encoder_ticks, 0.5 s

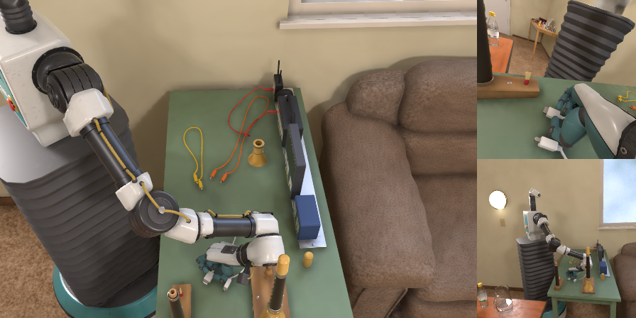R joints -9 56 63 87 -112 -129, 102 -535 767, -35 9 -93, -32 93 21, 6, tips 18 32 107, 18 62 107, 6 43 74, -10 40 66, -22 39 60. Torso joints 380. Base. Camera -209 -996 1922, 43 48 -76, 76 -65 1
1944,2687,2766,3043,777,575,6,18,32,107,18,62,107,6,43,74,-10,40,66,-22,39,60,380,0,0,2048

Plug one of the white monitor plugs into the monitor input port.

1925,2690,2788,3054,791,588,8,18,32,107,18,64,107,6,43,75,-10,40,66,-21,39,59,380,0,0,2048
